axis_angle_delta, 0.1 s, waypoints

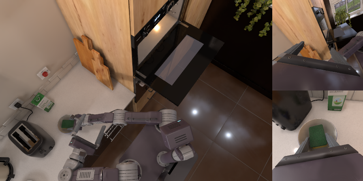R 635 213 56, 59 41 -69, 58 -82 0, 64. L 336 106 595, 33 -93 -17, -77 -16 -62, 110. Camera 41 129 1554, 23 -28 -93, -79 -61 -1

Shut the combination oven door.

right position: -0.1 0.0 0.6; rotation: -0.50 0.86 -0.02 0.4; gripper: 6.7
left position: 0.0 0.0 0.0; rotation: 0.67 -0.73 -0.11 0.1
